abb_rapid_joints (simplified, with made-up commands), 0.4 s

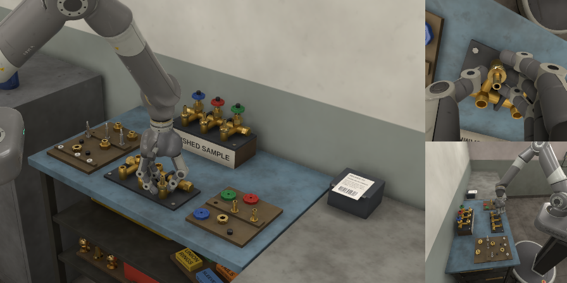R joints 28 42 38 119 -56 40 -118, 521 40 59, 0 0 -100, -87 49 0, 25, tips 0 -24 176, 30 14 177, 0 24 179, -30 14 177. Torso joints 809. Base. Camera 324 -1283 917, 22 85 -48, 97 -24 2
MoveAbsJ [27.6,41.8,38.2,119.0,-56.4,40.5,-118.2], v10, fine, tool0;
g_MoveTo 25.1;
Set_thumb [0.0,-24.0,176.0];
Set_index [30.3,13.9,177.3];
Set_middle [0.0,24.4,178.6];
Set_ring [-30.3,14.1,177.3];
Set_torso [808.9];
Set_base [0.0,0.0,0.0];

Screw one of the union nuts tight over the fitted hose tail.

MoveAbsJ [20.4,38.5,29.1,119.2,-45.2,35.9,-75.9], v100, fine, tool0;
g_MoveTo 9.3;
Set_thumb [0.0,-8.0,170.0];
Set_index [30.3,8.9,175.6];
Set_middle [0.0,11.5,174.6];
Set_ring [-30.3,10.0,175.6];
